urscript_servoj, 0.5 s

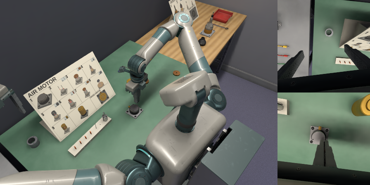R joints 116 31 -101 134 -72 78 -91, 406 -100 951, 1 0 -100, 17 -99 0, 1. L joints 135 56 -116 87 -67 104 -129, 569 454 1123, 0 0 -100, 40 -92 0, 128. Torso joints 595. Camera -106 389 1802, 48 -47 -74, -69 -72 1
servoj([2.0255, 0.5397, -1.7557, 2.3304, -1.2569, 1.3539, -1.5901]) # right
rq_move(252) # right
servoj([2.3619, 0.9780, -2.0202, 1.5142, -1.1643, 1.8187, -2.2445]) # left
rq_move(0) # left
set_torso([0.595])

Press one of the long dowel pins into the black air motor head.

servoj([2.0109, 0.5364, -1.7652, 2.3383, -1.2800, 1.3472, -1.5783]) # right
rq_move(255) # right
